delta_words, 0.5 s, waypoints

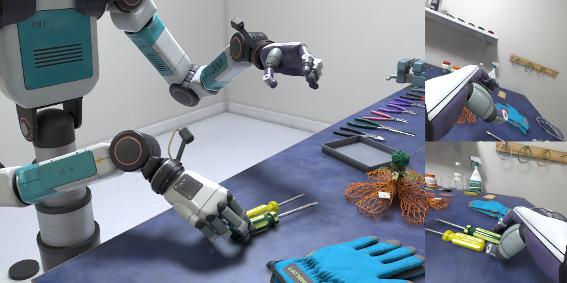R 40 405 644, 58 80 11, 52 -26 -82, 23, tips 18 27 121, 24 65 123, 6 65 123, -9 31 78, -18 32 70. L 145 190 832, -14 37 -92, -91 32 27, 52, tips 15 -14 122, 21 -80 123, 4 -82 123, -12 -82 120, -28 -84 106. Camera 423, -1 36 93, 100 2 0

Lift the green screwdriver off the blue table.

R left 1 up 15 near 1 tipaway 0 close 17t500529488i497483495m499486494r500498493l503498493 L left 21 up 12 near 65 tipaway 10 cw 10 tipright 9 close 3t500499500i499500499m500502500r500502500l500503501
